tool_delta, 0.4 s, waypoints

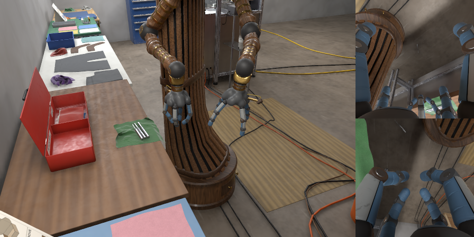R -21 718 1195, -1 100 0, 98 1 -22, 40, tips 0 -30 179, 29 0 179, 0 30 179, -30 0 179. L 236 686 1135, -17 98 6, 41 12 -90, 195, tips 0 109 179, 110 0 179, 0 -110 179, -110 0 179. Base. Camera 1599, -2 51 86, 100 3 0

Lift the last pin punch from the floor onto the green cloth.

R522497652499500475499t500501501i500500500m500500500r500500500 L500500500t500500500i500500500m500500500r500500500 B500500500
